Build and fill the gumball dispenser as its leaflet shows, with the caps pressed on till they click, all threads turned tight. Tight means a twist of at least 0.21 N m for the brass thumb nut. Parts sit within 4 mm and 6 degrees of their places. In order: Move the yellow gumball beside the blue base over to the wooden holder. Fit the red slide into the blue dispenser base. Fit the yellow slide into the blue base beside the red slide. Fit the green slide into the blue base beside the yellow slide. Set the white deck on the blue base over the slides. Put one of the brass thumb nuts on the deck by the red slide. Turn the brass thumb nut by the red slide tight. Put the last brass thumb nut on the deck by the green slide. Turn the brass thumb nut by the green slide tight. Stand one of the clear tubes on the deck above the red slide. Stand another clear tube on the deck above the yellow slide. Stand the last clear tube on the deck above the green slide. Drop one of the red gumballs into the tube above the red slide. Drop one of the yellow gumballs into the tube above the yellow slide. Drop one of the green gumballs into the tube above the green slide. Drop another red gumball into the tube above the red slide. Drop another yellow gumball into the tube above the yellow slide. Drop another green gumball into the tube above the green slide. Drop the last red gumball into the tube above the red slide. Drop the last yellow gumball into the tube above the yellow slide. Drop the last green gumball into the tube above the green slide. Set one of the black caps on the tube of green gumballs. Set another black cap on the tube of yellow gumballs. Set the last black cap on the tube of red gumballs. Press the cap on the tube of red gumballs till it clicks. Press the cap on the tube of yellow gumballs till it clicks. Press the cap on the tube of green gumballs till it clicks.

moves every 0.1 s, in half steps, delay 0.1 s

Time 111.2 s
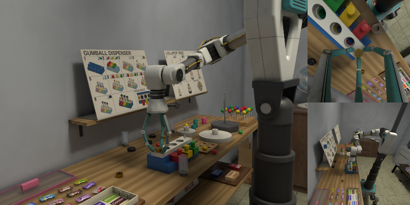C509 R501587496500600499487499401035t500476699i521512700m480512700e567491556

R500498498500360500500
R500498498500360500500
R500498498500358500500e480454497
R500498496500358500500
R500498496500358500500
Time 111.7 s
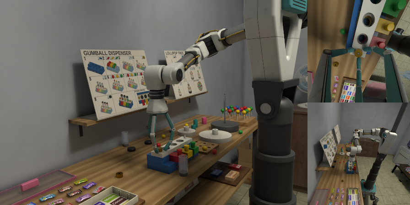C509 R501587496501600500578499437035t500476699i521512700m480512700e563482556

R500498496500358500500
R502498498500358500500
R500498498500358500500
R500498498500360500500e486464493
R500498498500360500500
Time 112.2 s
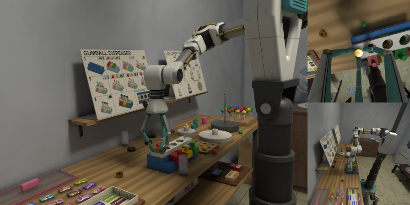C509 R502587496501600500597499524035t500476699i521512700m480512700e560476555

R500498498500386500500t500505500i495497500m505497500
Rt500510500
R500498496500474500500t500504500i495497500
Rt500499500i498499500m505497500
Rt500504498i493496497m506497498
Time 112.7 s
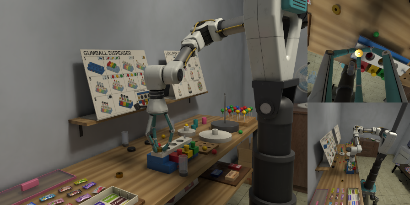C509 R502587496501600501567499574025t500480699i517510700m485509700e558471553

Rt500512496i486491494m513493495
Rt500514496i483490494m515492494
R500498498i484491494
R500498498500508500500i483490494m515491494
R500498498500544500500t500513496i483489493m516491493
R500498498500588500500m517491493
R500498498500620500500i482490493
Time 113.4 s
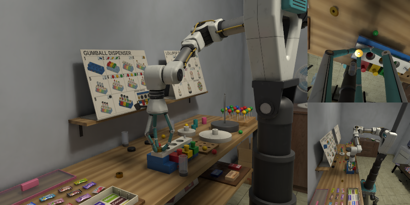C509 R501587496501600500576499565022t500482699i516509699m486509699e559472554

R500498498500634500500i481491493m515489494e515528509
R500498498500638500500
R502498498502640500500t500514496i480491493
R502498498502640500500m516489493
R502498498502638500500
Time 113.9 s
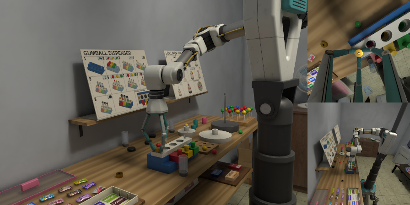C509 R501587496500600500597500475022t500482699i516509699m486509699e561478555

R502498498500638500500t500515495i479491492m518488492
R502498498500638500500t500517494i477490491m520487491e518536505
R502498498500640500500t500519493i475488490m523486490
R502498498500640500500
R502498496500638500500
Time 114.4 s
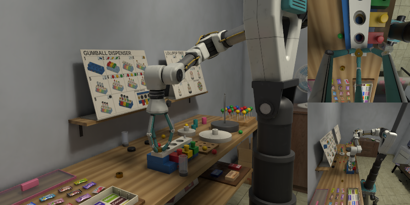C509 R501587496500600500521500402021t500483698i515509699m485508699e566488556

R502498496500638500500e518540499
R502498496500638500500
R502498496500640500500
R502498496500640500500
R502498496500638500500e517544491
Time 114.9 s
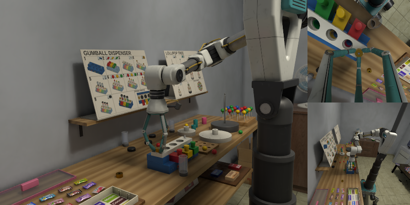C509 R501587496499600500429499430021t500483698i515509699m485509699e570497556

R502498496500638500500
R502498496500630500500
R500498494500594500500i474489489m522483489
R500498494500552500500
Rt500517495i472492490m520479490
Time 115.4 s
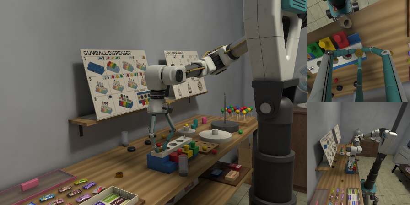C509 R501587496499600500400499501021t500484698i516507699m487511699e573505553

hold
hold
hold
hold
R500498498500526500500t500519494i472490489m525480488
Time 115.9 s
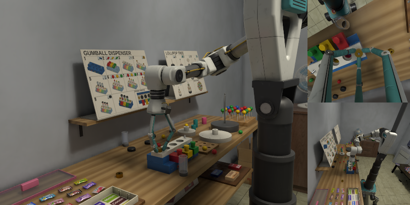C509 R501587496499600500400499503021t500483698i515509699m485510699e573506553

R500498498500552500500t500520493i471490488m526480487
R500498498500574500500e510524493
R500498496500576500500i470490488m525479487
R500498496500556500500
hold
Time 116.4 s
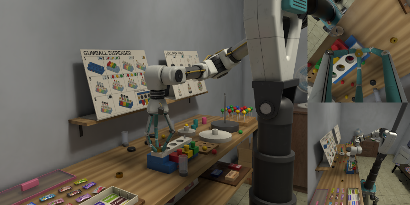C509 R501587496499600500410499544021t500484698i515508699m486511699e574510552

Ri469492488m524477487
hold
R500498496500502500500
Ri468493487m522476487
hold
Ri468494487m522475487
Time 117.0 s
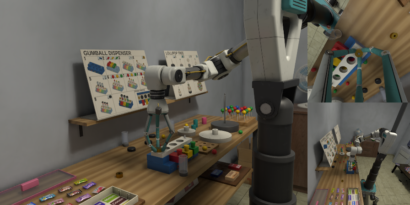C509 R501587496499600500412499548021t500484698i515508699m487511699e574510551

hold
hold
R500498498500528500500i468495488m522475487
R500498498500554500500
R500498498500576500500
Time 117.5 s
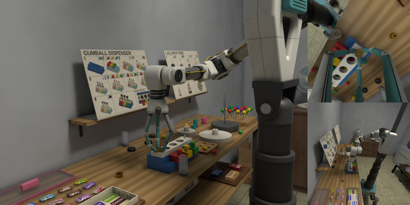C509 R501587496499600500413499550021t500484698i515508699m486511699e575511551

R500498498500576500500e509526485
R500498498500556500500i468497488m521473487
Rm520471486
R504498500502512500500i469500488m520469486
Ri469501489m519468486
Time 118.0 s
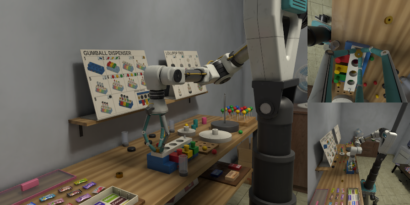C509 R501587496499600500443500582021t500484698i514506699m487514699e576516549

R504498500
Ri469502489m519466486
hold
hold
Ri470502490
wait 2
R504498500500496498500t500510497i486498496m512487495
R504498500500492498500t500500499i499500500m500500501
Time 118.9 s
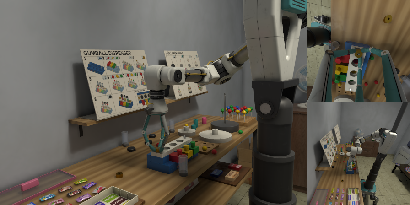C509 R501587496499600500443499582021t500484698i514506699m487513699e576516549

R504498500500488500500t500499500i501501500m499500500
R502498500500486500500t500498500m498499500
Rt500498500i500502499m497499499
R500496500t500497500i501502499m497500499
R494482496502496500500t500495501i504505500m495500500
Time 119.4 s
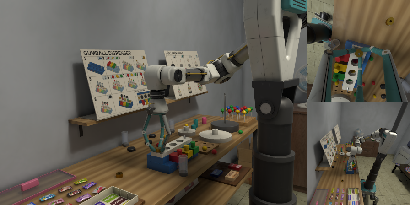C509 R501587496499600500437500578027t500481698i518507699m485514699e576515549

R481470491502494500500
R453474479500482500500t500494501i505505501m494500501
R422492469500472498500m496500500
R398512462500464498500
R385526461500460500500m498499500
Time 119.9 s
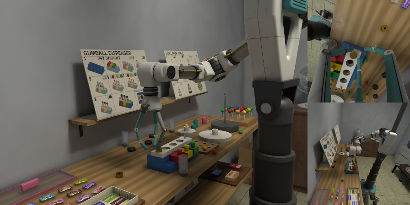C509 R493584493500600500429500571041t500474699i523514700m478515700e570512547

R384536463500458500500t500499500m499499500e413476419
R386542465500456502500e417476413
R396546466500458502500e422478407
R408550471500462502500
R435548480500472502500
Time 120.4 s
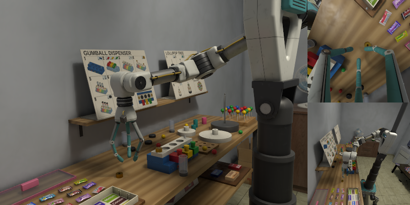C509 R470592485501600500411501546042t500473699i524514700m476514700e552507528

R459546488
R484532493502492502500
hold
hold
hold
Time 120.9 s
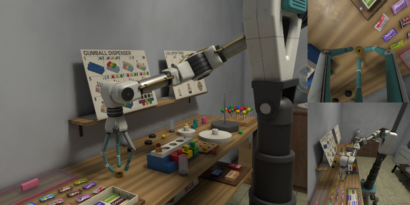C509 R463600483501600501407501537042t500473699i524514700m476514700e546507516

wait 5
R502498500
hold
hold
R500504498498506500500
R500514498498512502500
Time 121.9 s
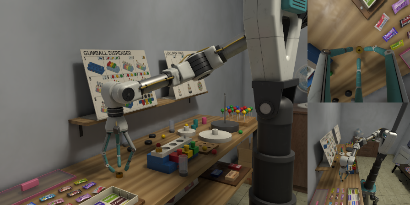C509 R463600483501600501407500537042t500473699i524514700m476514700e546507516

R500526498498514502500
R500534498500512502500t500502500i497498500m503498500
R500528498500508500500t500508500i492495500m508496500
R502518498t500512500i489493500m511494500
R500506498t500507500i499499499m501499499
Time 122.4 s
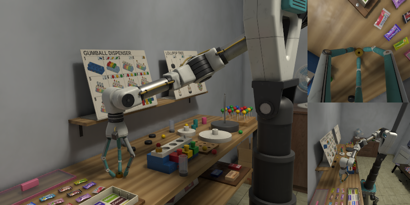C509 R463605483500600500410500544031t500478699i519511700m481511700e547510514

Rt500503499i494497498m505497498
Rt500507497i487493495m512493495
Rt500513495i480488493m519489493
Ri482490493
hold
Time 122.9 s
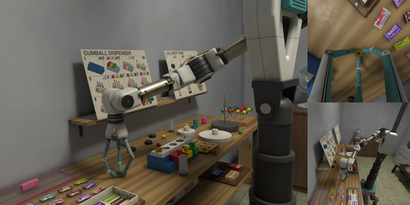C509 R462606483500600500410500544022t500483698i515509699m485508699e547510513

Rt500507498i489493496m512494496
hold
hold
R504476500
R510456505
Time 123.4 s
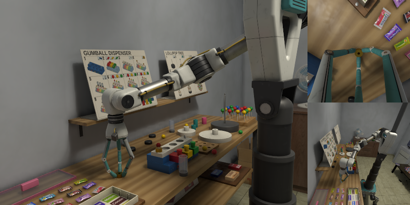C509 R462606483500600500410500544022t500482698i515508699m485508699e547510513

R530440524e520482569
R553438545
R576440562t500509497i487492495m514492495
R589440573t500510496i485491494m515491494
R597442576t500512496i483490493m517490493
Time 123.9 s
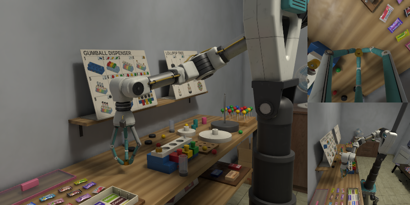C509 R471595491500600500410500544022t500482698i515508699m485508699e552508528

R599446578e585484609
R603454576e588482601
R605462574m517491494e594482595
R609472572e599488584
R611478571e607490578
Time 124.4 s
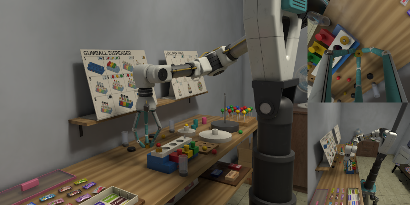C509 R492585508499600500410499544022t500483698i515508699m485508698e570506551

R612482571e610488569
R612484571e614486563
R611484571e616480559
R609484574e617476553
R603482574
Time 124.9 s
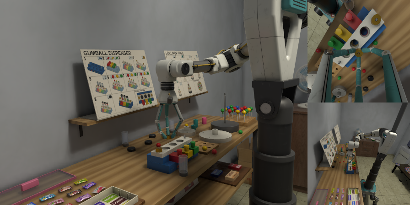C509 R515581524499600500410499544022t500483698i515508699m485508698e593503566

R596484568
R575496554
R550510535
R525514517
Rt500511497i483489493m517490493
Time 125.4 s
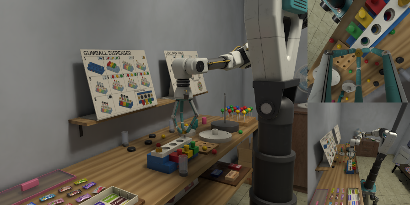C509 R532581537500600500410500544022t500483698i515508699m485508698e614499574

hold
hold
hold
hold
R500498498
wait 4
R500498496
hold
hold
R498500496
R498504496
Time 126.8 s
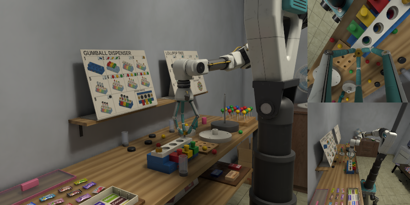C509 R532582537500600500410500544022t500482698i515508699m485508698e615500574

R498506496
R500508496502492500500
R500504496500454500500t500509497i486491494m513491495
R500502496500412500500t500507499i489492496m511493497e497474510
R498498496500378500500
